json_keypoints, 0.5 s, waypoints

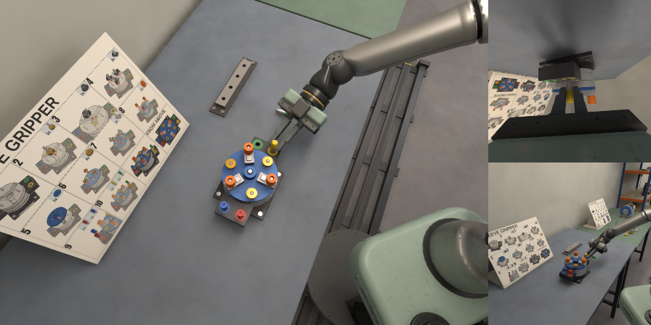R 417 282 88, -39 80 -46, -90 -44 -1, 14. Base. Camera 155 464 686, 37 -14 -92, -34 -94 1
{"arm": {"points": [464.1, 186.2, 143.9, 432.3, 289.2, 88.6, 402.3, 274.3, 88.3]}, "base": [0.0, 0.0, 0.000]}

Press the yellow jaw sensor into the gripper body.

{"arm": {"points": [463.0, 188.6, 136.8, 425.6, 287.9, 80.0, 407.5, 279.0, 79.8]}, "base": [0.1, -0.1, 0.000]}
